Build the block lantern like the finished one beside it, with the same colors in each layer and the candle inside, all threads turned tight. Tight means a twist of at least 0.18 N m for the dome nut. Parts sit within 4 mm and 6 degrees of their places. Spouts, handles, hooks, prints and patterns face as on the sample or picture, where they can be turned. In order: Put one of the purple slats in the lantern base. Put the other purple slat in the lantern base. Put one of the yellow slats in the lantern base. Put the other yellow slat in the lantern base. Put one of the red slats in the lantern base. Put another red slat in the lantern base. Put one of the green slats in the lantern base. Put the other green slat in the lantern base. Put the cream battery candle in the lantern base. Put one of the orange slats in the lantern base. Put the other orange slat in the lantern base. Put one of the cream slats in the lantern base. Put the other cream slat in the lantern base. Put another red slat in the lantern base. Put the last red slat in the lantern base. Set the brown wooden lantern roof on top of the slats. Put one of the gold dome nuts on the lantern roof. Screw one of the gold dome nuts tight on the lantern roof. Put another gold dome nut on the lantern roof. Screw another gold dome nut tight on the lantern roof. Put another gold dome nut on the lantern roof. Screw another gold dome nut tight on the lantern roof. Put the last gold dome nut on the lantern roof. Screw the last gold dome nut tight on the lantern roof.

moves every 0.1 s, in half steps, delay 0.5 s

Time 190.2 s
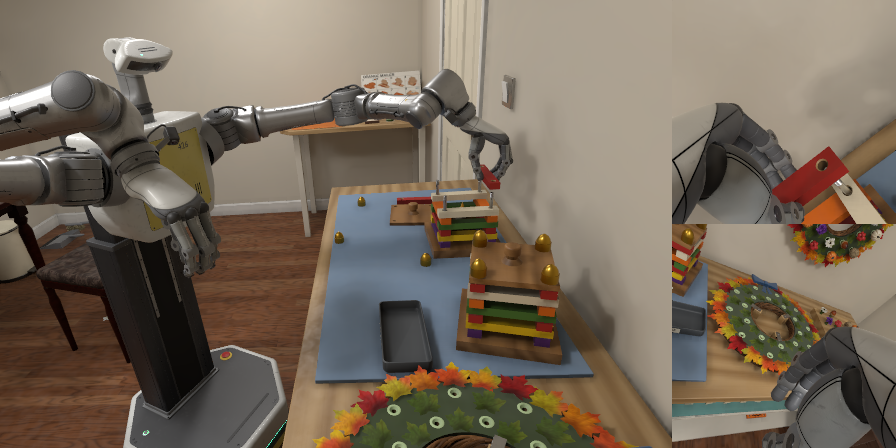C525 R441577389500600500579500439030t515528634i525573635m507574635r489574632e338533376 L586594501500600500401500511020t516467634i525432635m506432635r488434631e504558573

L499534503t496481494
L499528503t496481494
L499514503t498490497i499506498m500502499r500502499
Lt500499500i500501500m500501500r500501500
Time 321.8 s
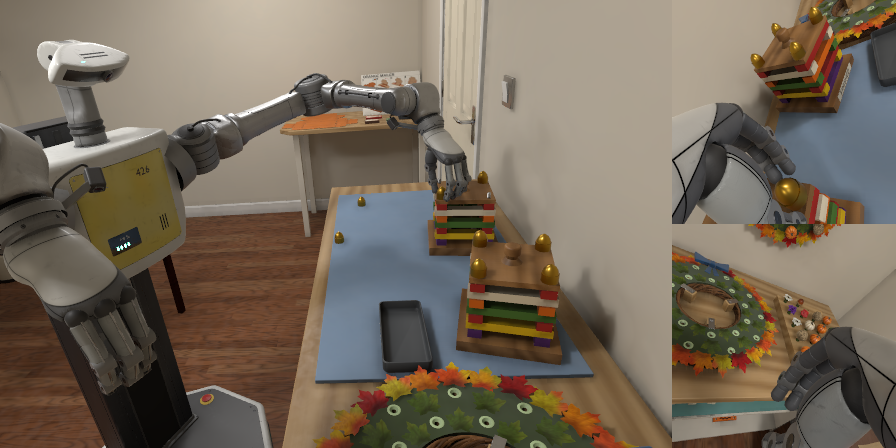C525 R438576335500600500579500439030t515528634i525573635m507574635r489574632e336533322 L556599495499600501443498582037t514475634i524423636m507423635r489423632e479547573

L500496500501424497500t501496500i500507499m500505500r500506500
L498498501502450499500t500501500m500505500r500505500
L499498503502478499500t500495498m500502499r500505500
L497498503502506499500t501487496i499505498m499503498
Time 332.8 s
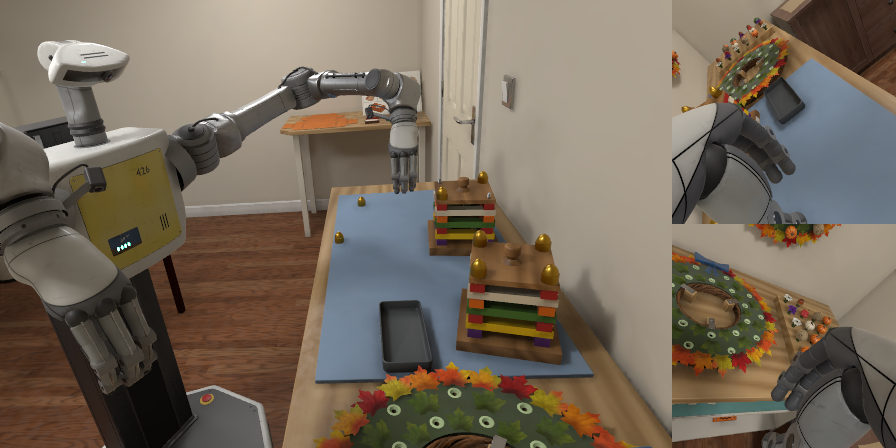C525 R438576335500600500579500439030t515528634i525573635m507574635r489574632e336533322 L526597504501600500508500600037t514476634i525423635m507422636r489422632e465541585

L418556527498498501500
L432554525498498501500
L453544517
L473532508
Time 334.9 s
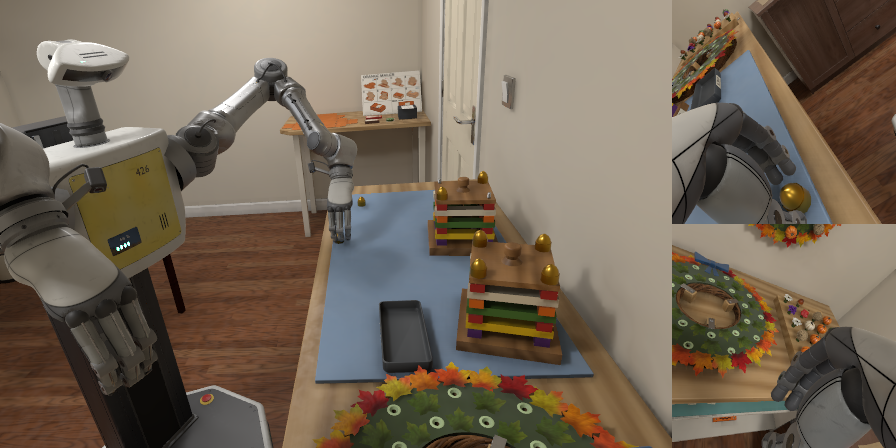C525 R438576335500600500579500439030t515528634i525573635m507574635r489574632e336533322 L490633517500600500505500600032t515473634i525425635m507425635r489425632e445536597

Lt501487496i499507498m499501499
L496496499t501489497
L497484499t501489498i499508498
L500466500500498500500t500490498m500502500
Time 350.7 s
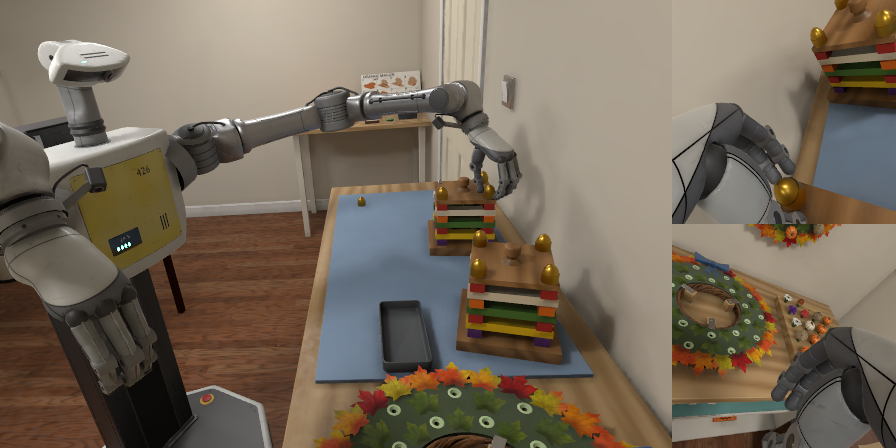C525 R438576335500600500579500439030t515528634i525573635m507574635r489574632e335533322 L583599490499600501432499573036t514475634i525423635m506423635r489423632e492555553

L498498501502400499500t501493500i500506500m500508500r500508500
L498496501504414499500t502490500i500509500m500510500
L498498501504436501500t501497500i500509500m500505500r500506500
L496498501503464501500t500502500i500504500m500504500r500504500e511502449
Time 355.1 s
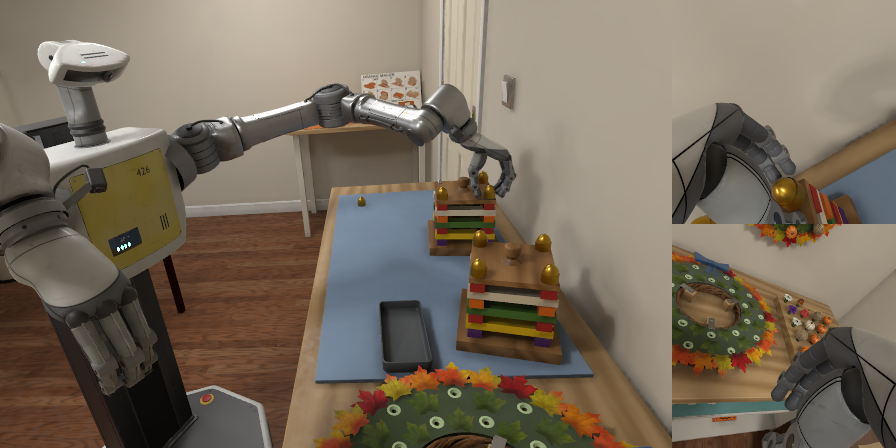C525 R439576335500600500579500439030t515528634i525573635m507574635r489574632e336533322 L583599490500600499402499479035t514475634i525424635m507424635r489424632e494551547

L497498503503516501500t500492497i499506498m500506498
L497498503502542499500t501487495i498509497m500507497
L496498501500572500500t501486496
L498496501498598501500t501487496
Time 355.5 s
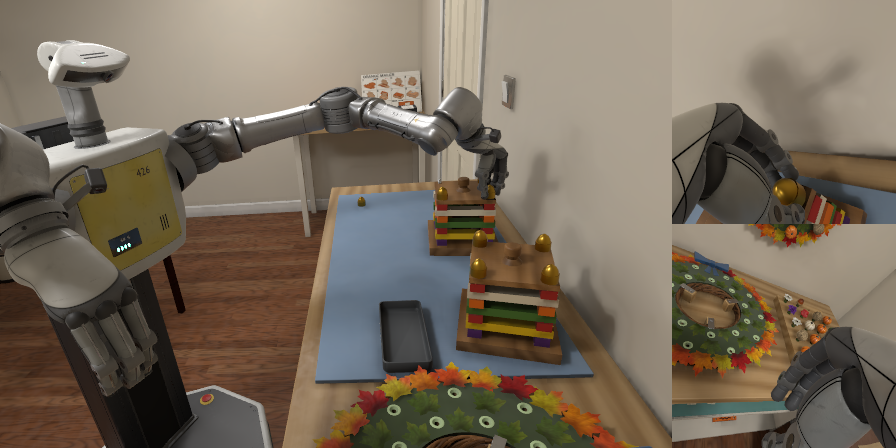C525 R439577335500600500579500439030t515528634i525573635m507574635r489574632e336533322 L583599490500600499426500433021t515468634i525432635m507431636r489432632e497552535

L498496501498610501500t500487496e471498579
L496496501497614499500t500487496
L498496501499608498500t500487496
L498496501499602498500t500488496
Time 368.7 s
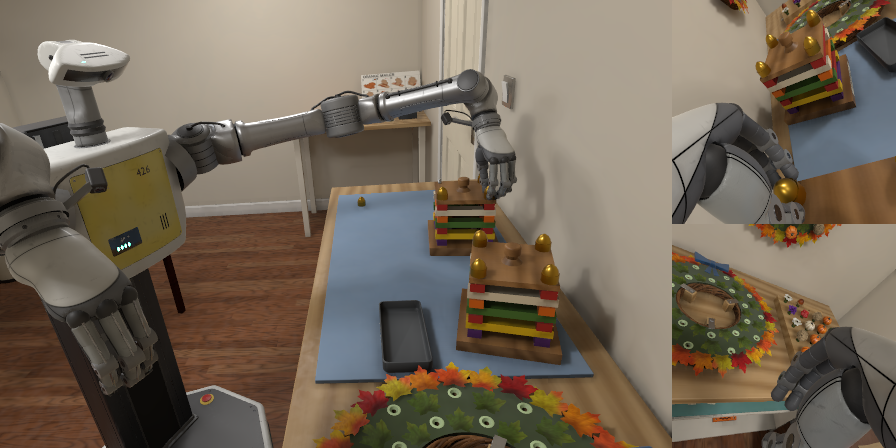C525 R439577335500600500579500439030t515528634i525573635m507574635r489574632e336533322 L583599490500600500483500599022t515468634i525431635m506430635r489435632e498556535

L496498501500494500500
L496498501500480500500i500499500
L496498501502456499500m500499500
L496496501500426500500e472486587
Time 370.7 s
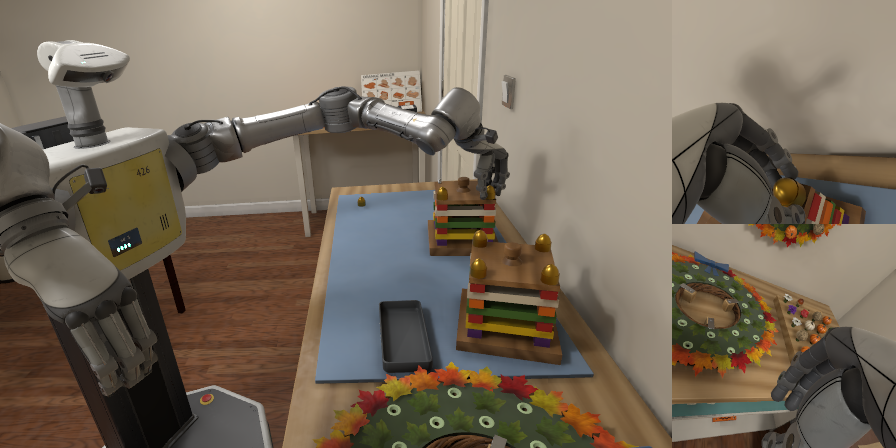C525 R439577335500600500579500439030t515528634i525573635m507574635r489574632e336533322 L583599490500600499426499433021t515468634i525431635m507431636r489432632e498553534

L499498503500606500500t500487497i499508498e474496580
L497496503498612501500t501486496i499508498
L498498501498610501500t501485496m500505499
L498498501497606499500t501486495i499509497m500506498r500501500
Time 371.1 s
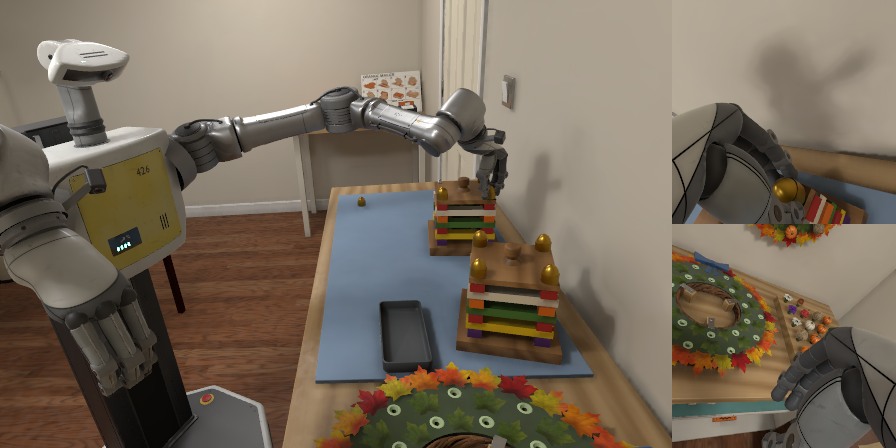C525 R438577335500600500579500439030t515528634i525573635m507574635r489574632e335532322 L583599490500600500424500435020t516466633i525432635m506430635r489434632e497552536

L498496501497600499500t501485495
L500496500497598499500t500485496
L500496500498598501500t500485496i499508498
L500496500498592501500t500485495
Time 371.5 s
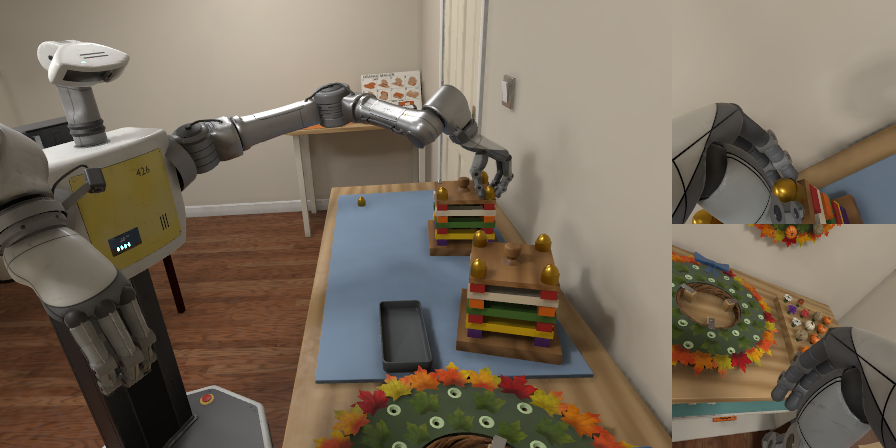C525 R438576335500600500579500439030t515528634i525573635m507574635r489574632e335533322 L583599490499600501401499511019t516466634i524432635m506431635r489436632e491551554

L500496500497582499500t500486496i499507498m500504499
L497496499497560499500t500493498i500503499m500502499
L497498497498534501500t500500501i500500499m500500499
L495498498500516500500t500501500i500499500m500499500r500499500
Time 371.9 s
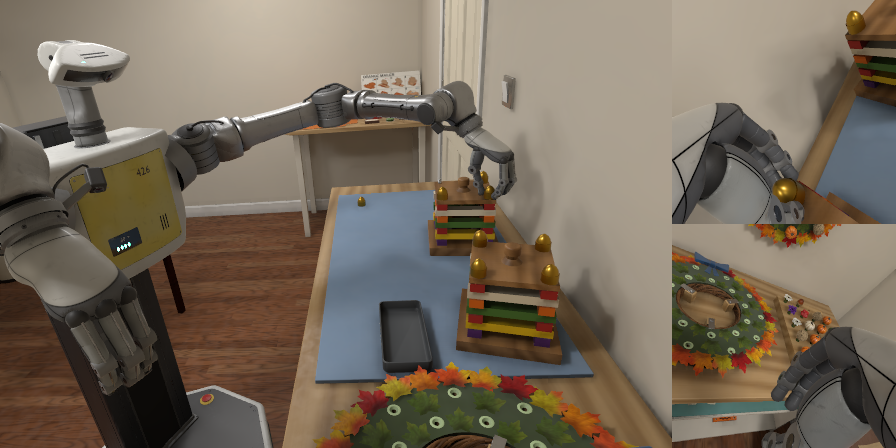C525 R438576335500600500579500439030t515528634i525573635m507574635r489574632e336533322 L583599490500600501427499569019t516467634i525433635m507431635r489437632e491553554

hold
Lt500500499i500498500m500498500r500498500
Lt500501500i500498500m500498500r500497500
Lt499504500i500494500m500494500r500493500
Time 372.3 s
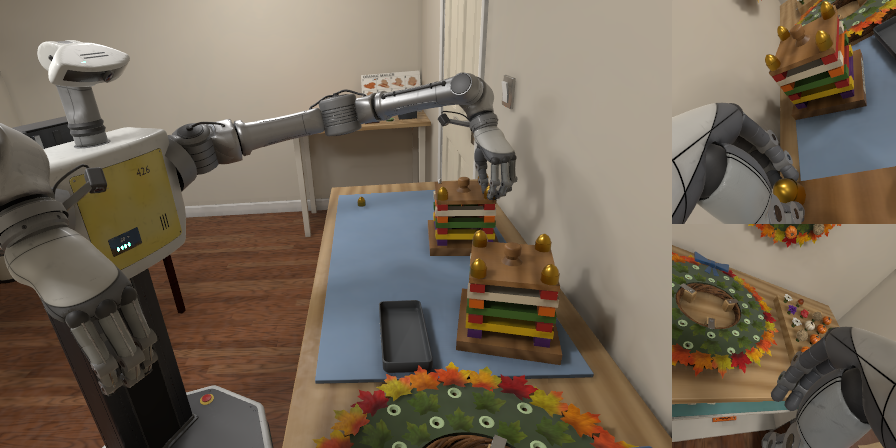C525 R439577335500600500579500439030t515528634i525573635m507574635r489574632e336533322 L583599490500600500479500598020t516468634i525433635m507431635r489437632e498556536

Lt499506499i500494500m500494500r500490500
Lt499505499i500495500r500490500
Lt500502500r500494500
L498498501500494500500
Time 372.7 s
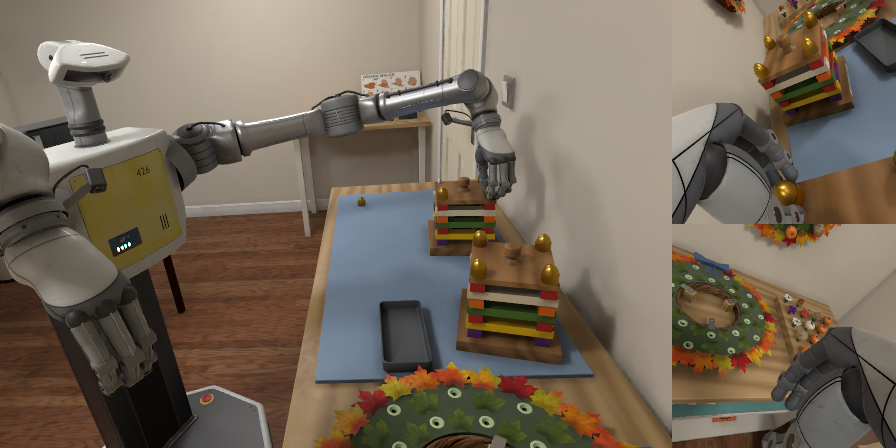C525 R438576335500600500579500439030t515528634i525573635m507574635r489574632e335533322 L583599490500600500484500599023t515470634i525432635m507430635r489435632e498556535

L499498503500480500500
L499498503500456500500
L497496503500426500500
L496498501499406498500i500499500
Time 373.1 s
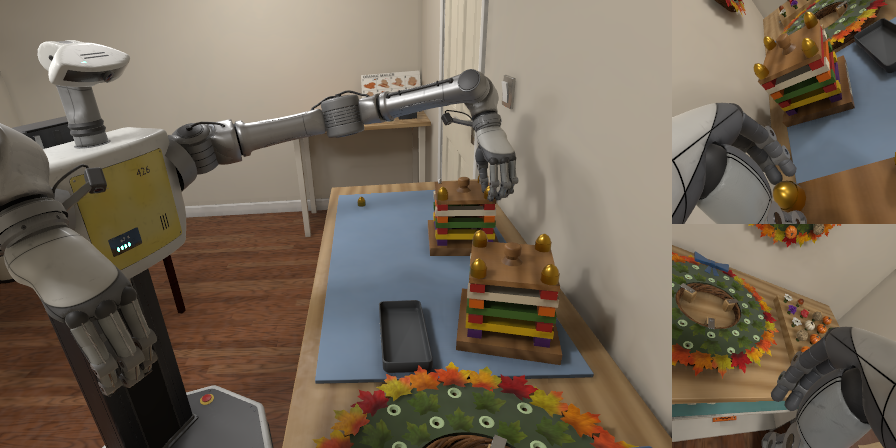C525 R439576335500600500579500439030t515528634i525573635m507574635r489574632e335533322 L583599490500600500484500599036t514476633i525425635m507423635r489424632e498556535

L495498498497402499500
L495498498497402499500t500497500i500501500m500502500r500504500
L497498497499400498500t501494500i500505500m500506500r500507500
L499498498499406498500t501491500i500509500m500509500r500510500
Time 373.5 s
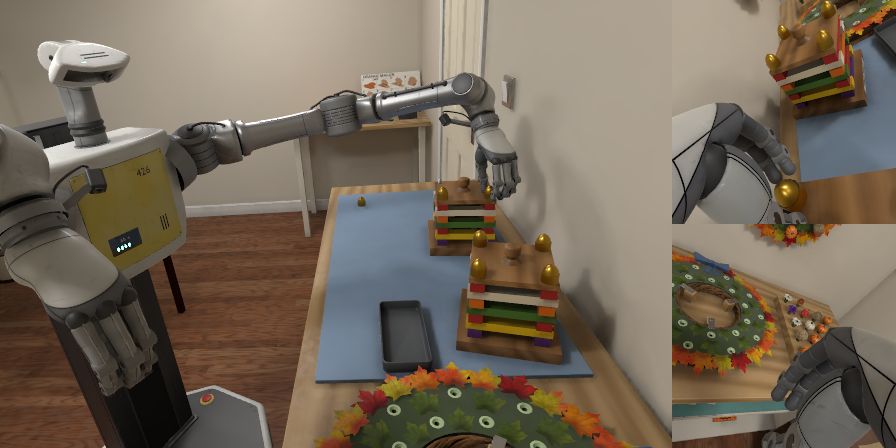C525 R439577335500600500579500439030t515528634i525573635m507574635r489574632e335533322 L584599490500600501461499592036t514476634i525424635m507423635r489423632e494556547

L499498498499426498500m500506500r500503500
L498498501501450497500t500496499i500501500m500501500r500503500
L498498501502476499500t501491497i499502499m500501499
L498498501502500499500t501485495i499505498m500502498
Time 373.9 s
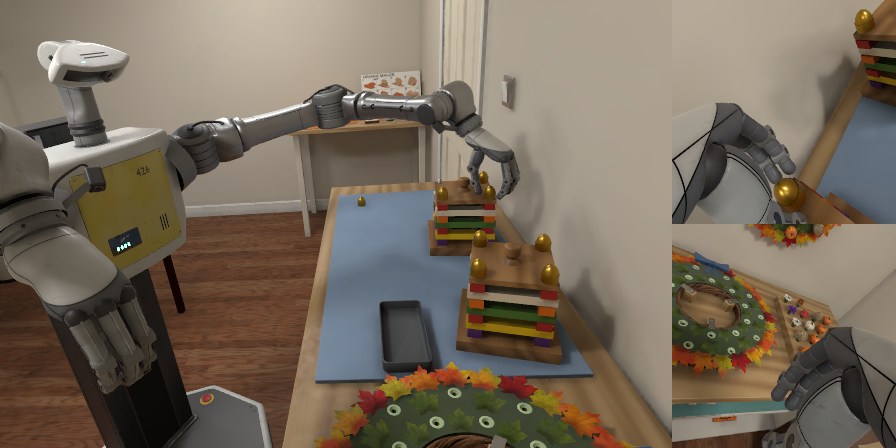C525 R438576335500600500579500439030t515528634i525573635m507574635r489574632e335533322 L583599490499600500414499550036t514475634i525424635m507424635r489424632e491553555

L498498501500524500500t501485496i499506498m500503499
L498496501500546500500t501485496i499506498m500504499r500502500
L500498500500570500500t501486496i499507498e493494515
L500498500500584500500t501486496
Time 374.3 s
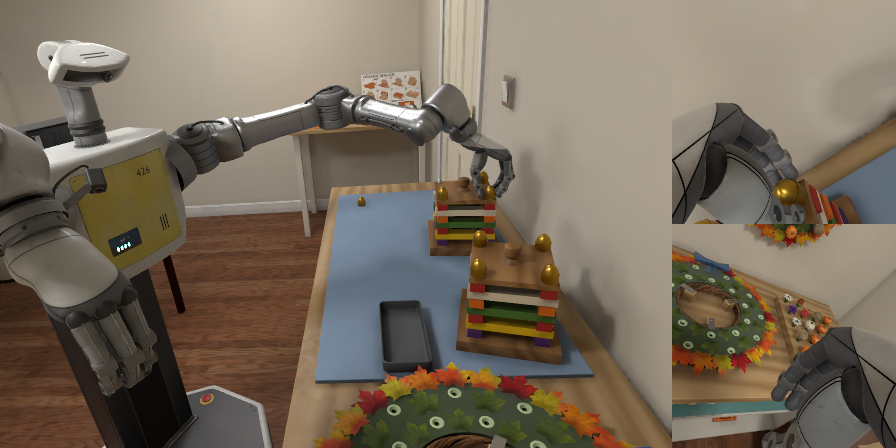C525 R439577335500600500579500439030t515528634i525573635m507574635r489574632e336533322 L583599490500600499400500495022t515469634i525431635m507431635r489432632e492553552

L500496500500590500500t501486496
L500498500498592501500t501486496
L499496498498592501500t500486496
L497496499497586499500t500485496
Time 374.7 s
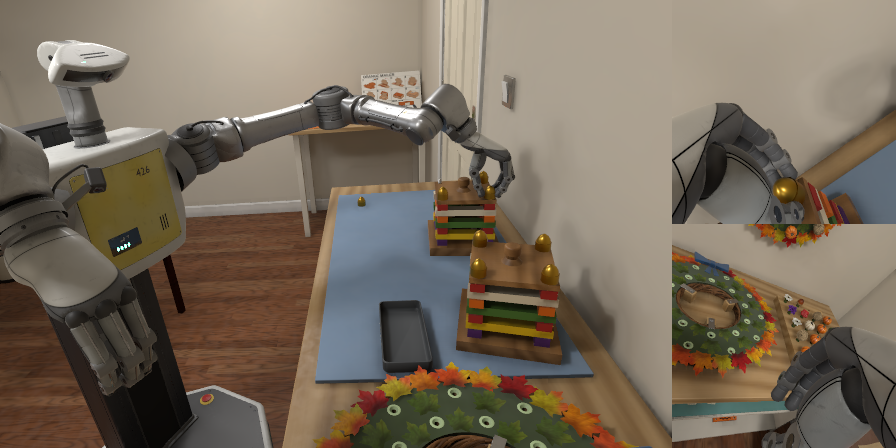C525 R438576335500600500579500439030t515528634i525573635m507574635r489574632e336533322 L583599490500600500402500519020t516467633i524431634m507431635r489434632e491553555

L497496499497576499500t500485496
L497496497500560500500t500491497i500504499m500502499
L496498495501538502500t500499500i500501500m500501500
L494498496501520502500t500501500i499500500m500499500r500499500
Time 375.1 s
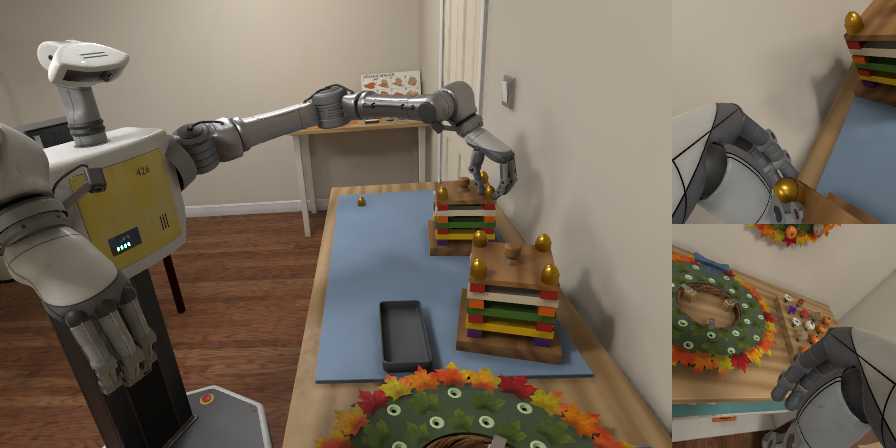C525 R438576335500600500579500439030t515528634i525573635m507574635r489574632e336533322 L583599490499600501428499569020t516467634i524432634m507432635r489434632e491554554

Li500499500
Lt500500499m500498500r500498500
L496498499500500500500i500498500m500498500r500498500
L496498499t500503500i500496500m500495500r500496500
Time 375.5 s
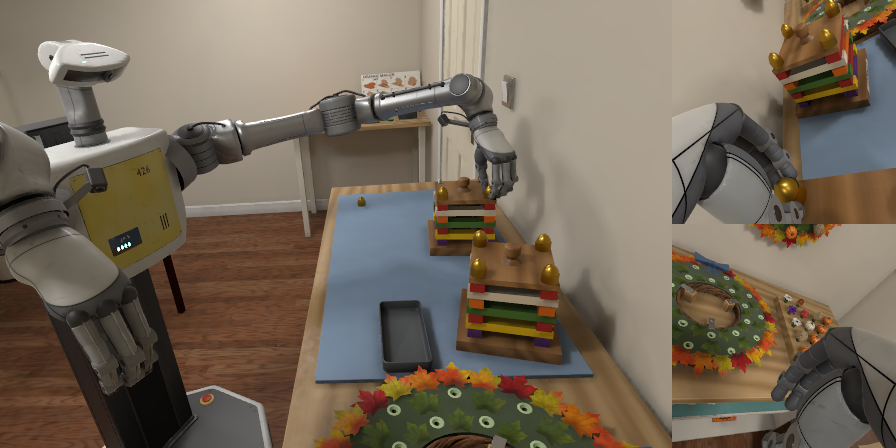C525 R439576335500600500579500439030t515528634i525573635m507574635r489574632e336533322 L584599490501600500475500597020t516467634i524431635m507432634r489434632e497557539

Lt499505500i500495500m500494500r500493500
Lt499505501m500495501r500491500
Li500497501
L496498501500498500500t500501500
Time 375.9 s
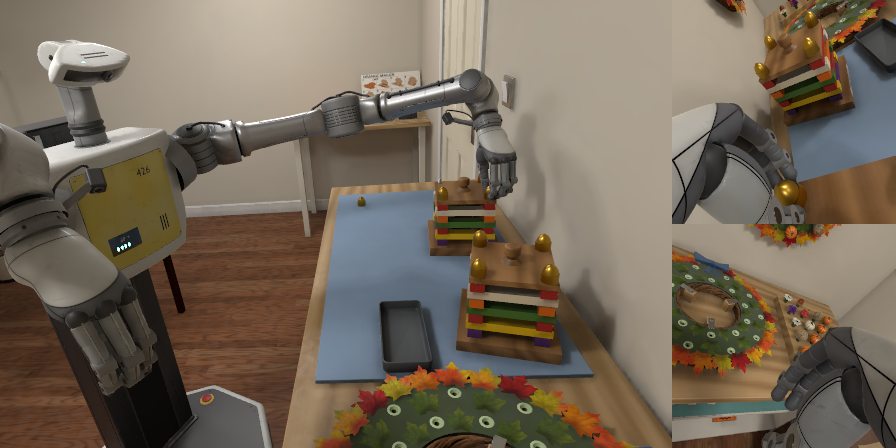C525 R438576335500600500579500439030t515528634i525573635m507574635r489574632e335533322 L584599490500600500484500599024t515470634i524430635m507430634r489433632e498556533

L496498501500484500500
L497498503500466500500i501500500
L498496505502438499500e472492582
L497498503499412498500
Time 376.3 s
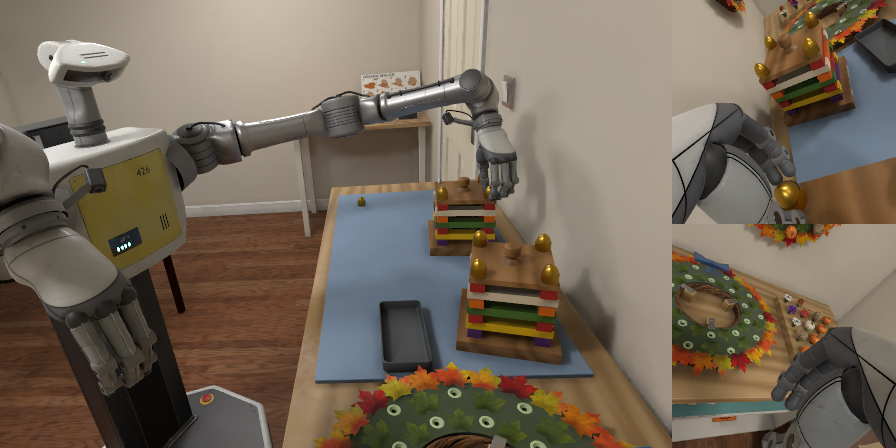C525 R438576335500600500579500439030t515528634i525573635m507574635r489574632e335533322 L584599490500600500484500599035t514475634i524425635m507424635r489424632e498556534

L494498500497402499500
L495498498497400499500
L499498496499398498500
L499498498499396498500
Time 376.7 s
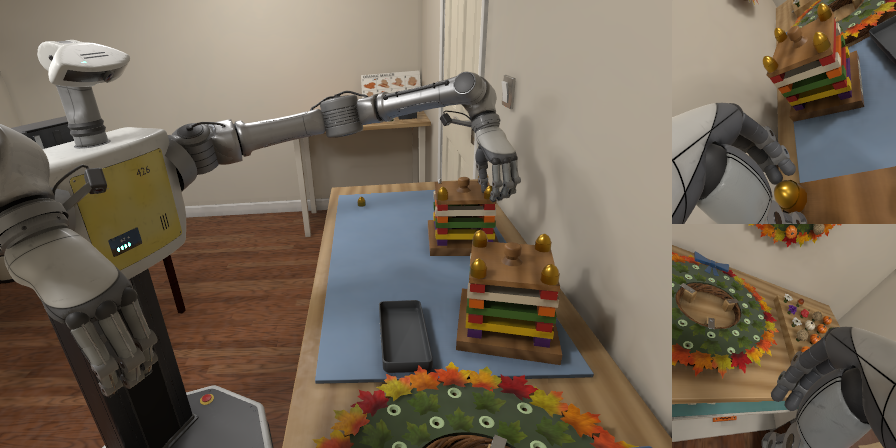C525 R439577335500600500579500439030t515528634i525573635m507574635r489574632e335533322 L584599490499600500471500596036t514476634i525424636m507424635r489422632e497557540

L499498498501392497500e518494455
L500496500501390497500
L498494501501392497500
L498496501502392499500i500501500m500501500r500502500
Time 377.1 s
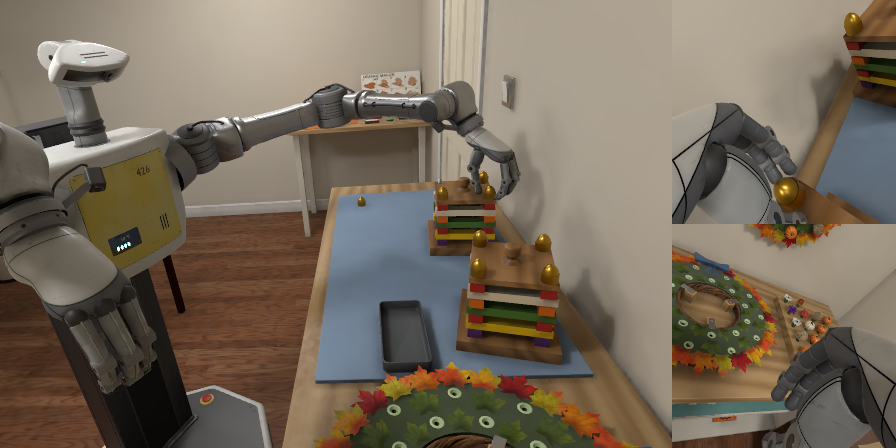C525 R438576335500600500579500439030t515528634i525573635m507574635r489574632e335533322 L583599490499600500417499556036t514475634i525424636m507424635r489422632e491552555

L498496501502406499500t500497500i500505500m500505500r500505500e528502394
L498496501504430501500t501493501i500508500m500508500r500508500
L496494501504458501500t502491501i500510500m500510500r500510500
L496498501502482499500t502489500i500506500m500506500r500506500
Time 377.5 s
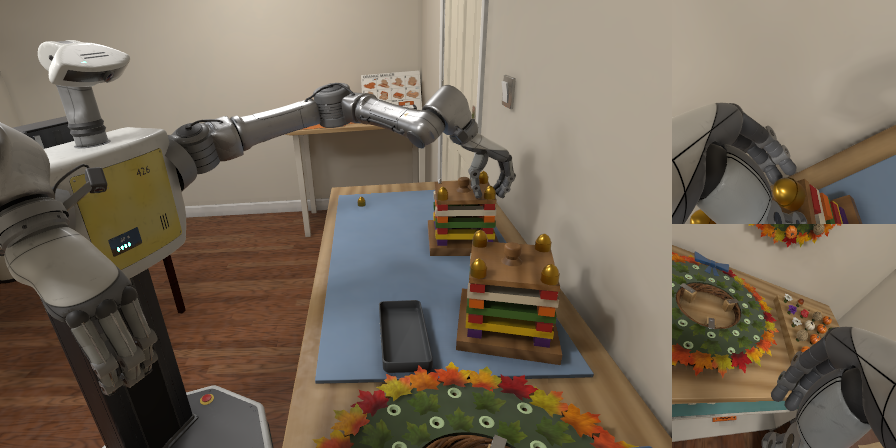C525 R439576335500600500579500439030t515528634i525573635m507574635r489574632e336533322 L584599490499600499402499480036t514475634i525424636m507424635r489422632e493551548

L497498503500496500500t500498499i499502499m500501499r500506499
Lt501485495i498509497m499504498
Lt503473489i497516494m499508496r500503500
Lt504467486i497520492m499510496
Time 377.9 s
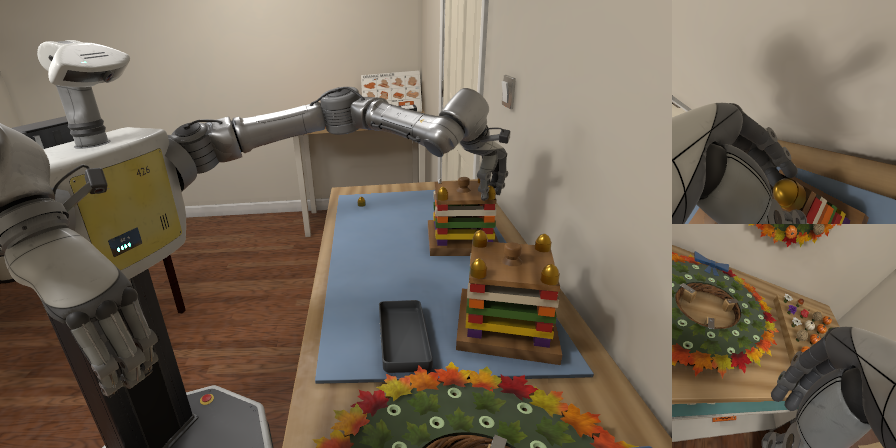C525 R439577335500600500579500439030t515528634i525573635m507574635r489574632e336533322 L584599490500600499436499423028t515473634i525429636m507429636r489427632e498552530

Lt503468486m500509496
Lt502472489i498519493r500502500
Lt501478492i499516494m500508497
Lt501478492
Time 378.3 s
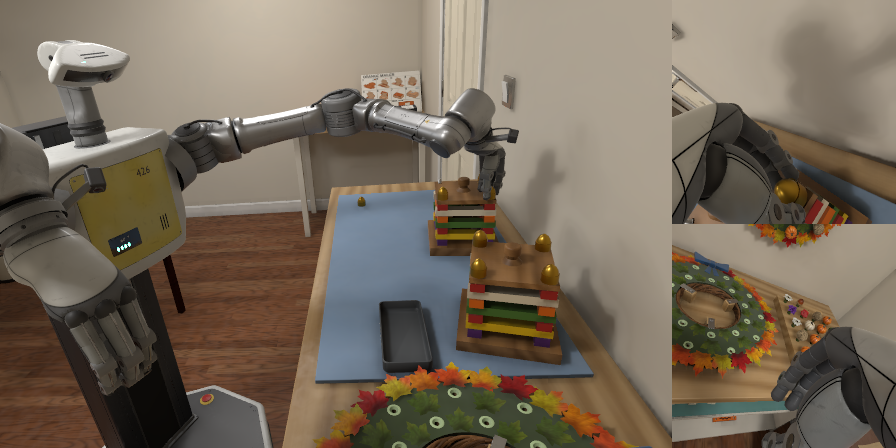C525 R438576335500600500579500439030t515528634i525573635m507574635r489574632e335533322 L584599490500600500442500419020t516468634i525432636m507432635r489436631e499552527

L498496501500510500500t501477492i498516495
L498496501500526500500t501476492m500507498
L498496501500544500500t501476491
L499498503500560500500t501475491i497516494m500508497
L499498503498562501500t502474490i497517493
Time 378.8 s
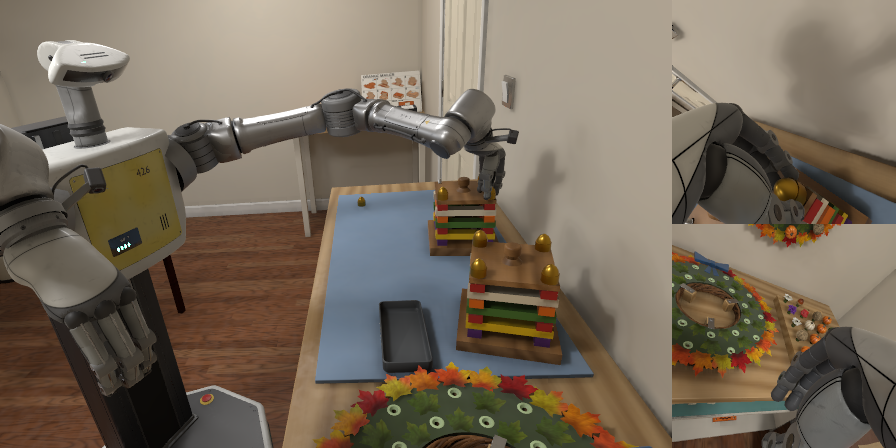C525 R438577335500600500579500439030t515528634i525573635m507574635r489574632e335533322 L584599490500600500442500419018t516467634i526433635m506433635r489439631e499552527

L498496501497556499500t502471489i497519493m500509496
L498496501497548499500t502468487i496520492m500510496e487496541
L498496501498540501500t502468486i496520492
L498496501500538500500t502468487
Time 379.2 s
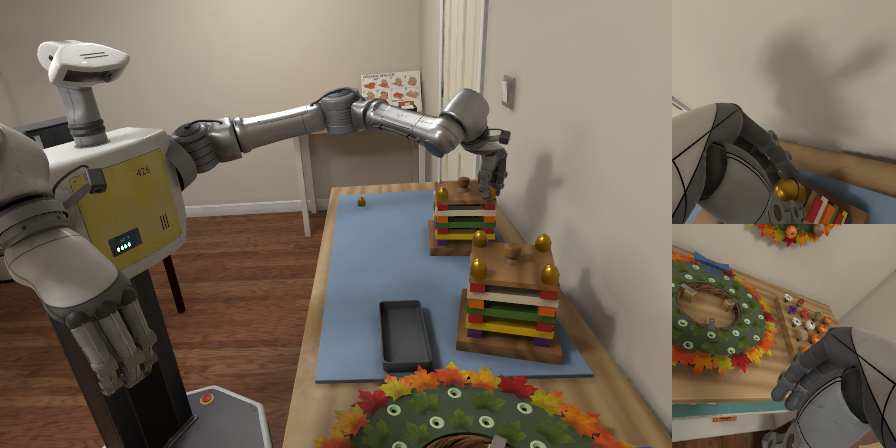C525 R439577335500600500579500439030t515528634i525573635m507574635r489574632e335533322 L584599490500600501424500435018t516467634i526433636m506433636r489439631e497552537

L498496501500536500500t502468487
L499496503498526501500t502469487
Lt502469487i497519493
Lt501470488
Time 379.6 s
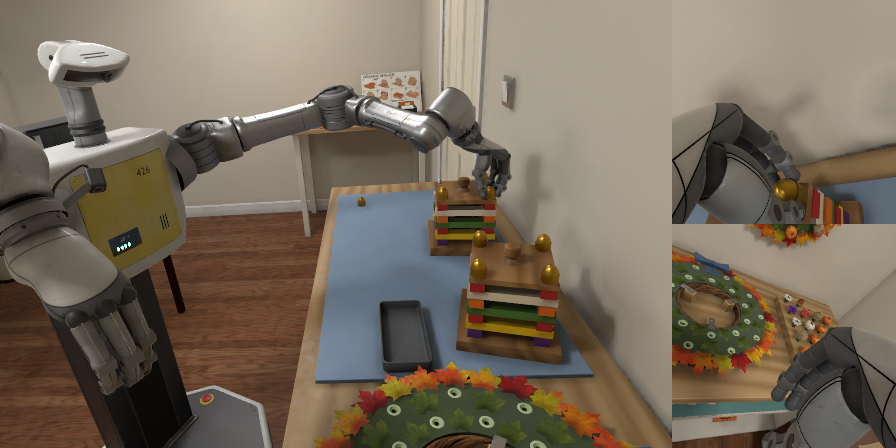C525 R438576335500600500579500439030t515528634i525573635m507574635r489574632e335533322 L584599490500600500406500466017t516466634i526434635m506434635r489439631e495552545

Lt501470488i497518493m501509496
Lt501471488
L498496501500510500500t501471488
L498496501500522500500t501471488
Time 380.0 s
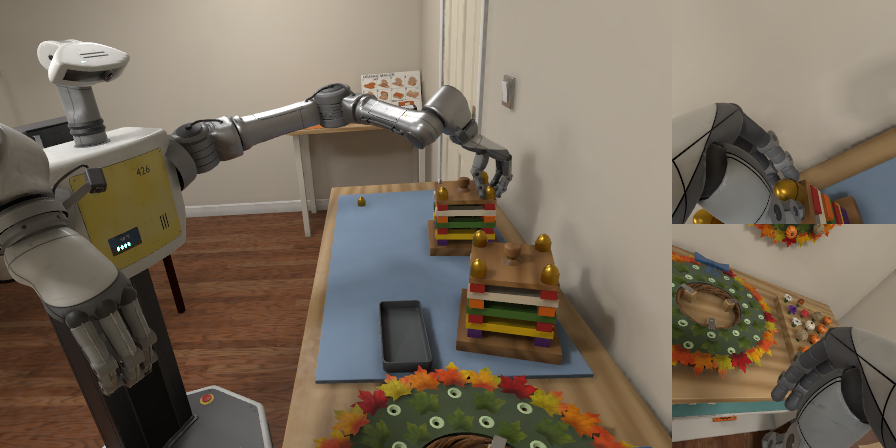C525 R438576335500600500579500439030t515528634i525573635m507574635r489574632e335533322 L583599490500600500400500490017t516466634i525434635m506434635r489439631e493551550

L498496501500530500500t501471489
L498496501500532500500t501471489
L498496501498530501500t501472489
L498496501498530501500t500472489
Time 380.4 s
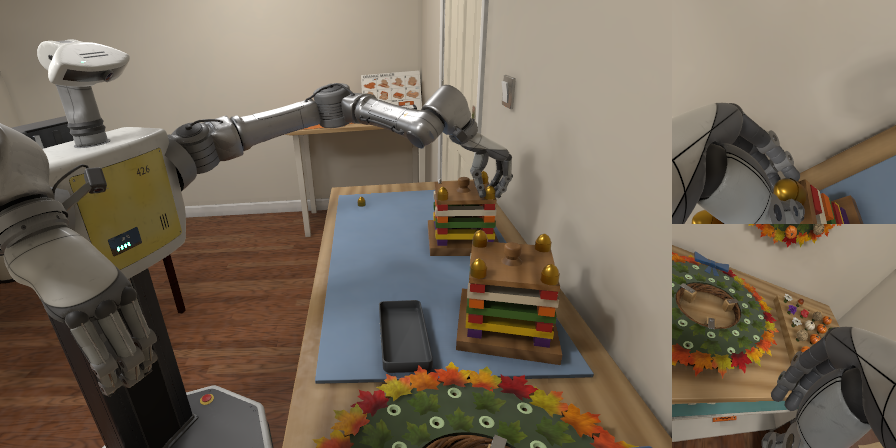C525 R439576335500600500579500439030t515528634i525573635m507574635r489574632e336533322 L583599490500600500400500492017t516466634i526434635m506434635r489439631e492551551

L497498499499532498500t500472489e498498505
L497496499499532498500t500472489
L497496499500522500500t500472489
Lt500472489
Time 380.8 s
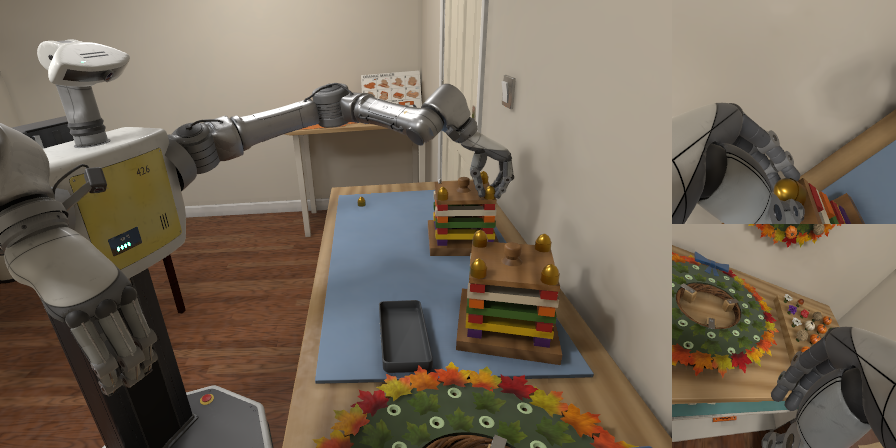C525 R439576335500600500579500439030t515528634i525573635m507574635r489574632e335533322 L583599490500600501400500510017t516466634i526434635m506434635r489439631e491552553

L497496499498504501500t500472489
Lt500471489
Lt500472489
Lt500472489
